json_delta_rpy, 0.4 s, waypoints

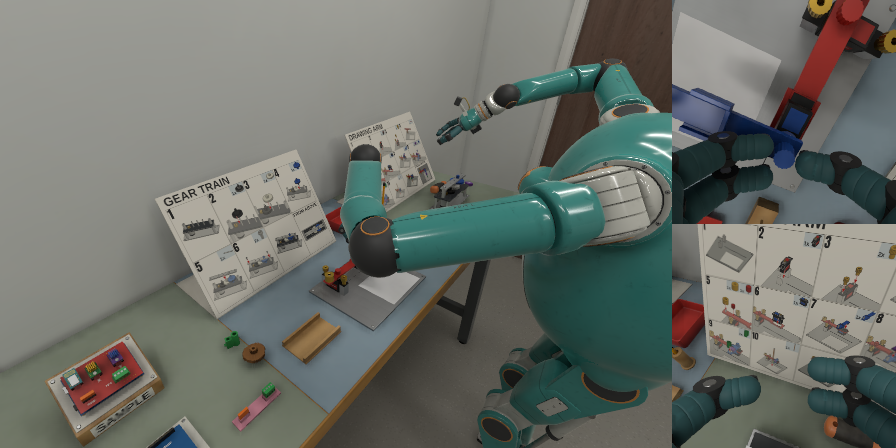R 527 -267 236, 73 27 -63, 36 -93 1, 30, tips 0 -24 129, 12 23 131, -12 23 131. L 471 226 84, 0 0 -100, 93 37 -1, 14, tips 0 16 130, 12 -15 130, -12 -14 131. Base. Camera 38 826 589, 57 -65 -51, -76 -65 -2

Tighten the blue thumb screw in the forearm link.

{"right": {"position": {"x": 0.0, "y": 0.0, "z": -0.3}, "thumb": {"thumb_x": 0.0, "thumb_y": -0.8, "thumb_z": 0.3}, "index": {"index_x": 0.0, "index_y": 0.1, "index_z": -0.1}, "middle": {"middle_x": 0.0, "middle_y": 0.5, "middle_z": -0.2}}, "left": {"position": {"x": 3.7, "y": 3.5, "z": 0.6}, "rotation": {"roll": 0.4, "pitch": -0.2, "yaw": 53.7}, "thumb": {"thumb_x": 0.0, "thumb_y": -0.1, "thumb_z": 0.0}, "index": {"index_x": 0.0, "index_y": 0.2, "index_z": -0.1}, "middle": {"middle_x": 0.0, "middle_y": -0.3, "middle_z": 0.1}}}
